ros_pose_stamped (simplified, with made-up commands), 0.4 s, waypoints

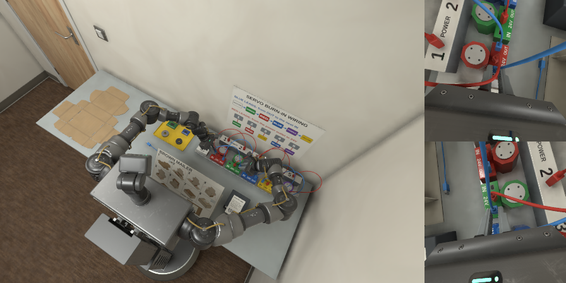R 569 -248 85, 0 57 -82, 100 0 0, 14. L 569 -49 86, 0 -58 -82, -100 0 0, 14. Base. Camera -38 -296 1404, 44 20 -88, 51 -86 6
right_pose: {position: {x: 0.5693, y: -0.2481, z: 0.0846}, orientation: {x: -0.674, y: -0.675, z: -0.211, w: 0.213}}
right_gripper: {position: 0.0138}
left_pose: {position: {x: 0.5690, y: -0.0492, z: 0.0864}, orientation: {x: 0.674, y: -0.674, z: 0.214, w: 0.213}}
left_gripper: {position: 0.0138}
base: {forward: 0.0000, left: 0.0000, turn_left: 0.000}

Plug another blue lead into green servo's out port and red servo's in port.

right_pose: {position: {x: 0.5693, y: -0.2481, z: 0.0847}, orientation: {x: -0.673, y: -0.675, z: -0.213, w: 0.214}}
right_gripper: {position: 0.0000}
left_pose: {position: {x: 0.5690, y: -0.0492, z: 0.0865}, orientation: {x: 0.674, y: -0.674, z: 0.214, w: 0.213}}
left_gripper: {position: 0.0000}
